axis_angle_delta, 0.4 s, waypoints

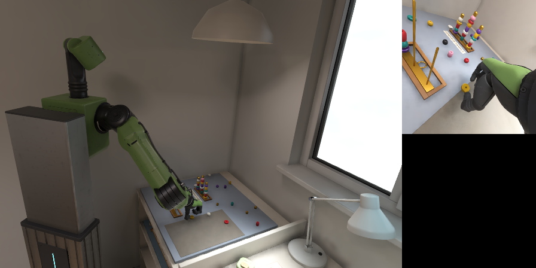R 286 -421 792, 3 -1 -100, 91 -41 3, 20, tips 17 23 106, 17 71 108, 6 44 74, -10 40 66. Base. Camera -734 -671 1624, 92 21 -33, 25 -97 7

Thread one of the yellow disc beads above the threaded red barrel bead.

position: 0.6 0.0 -1.8; rotation: 0.01 0.00 -1.00 2.5; gripper: 2.0; thumb: 0.0 0.0 0.0; index: 0.1 0.0 0.0; middle: 0.0 0.0 0.0; ring: 0.0 0.0 0.0
base: 0.0 0.0 0.0
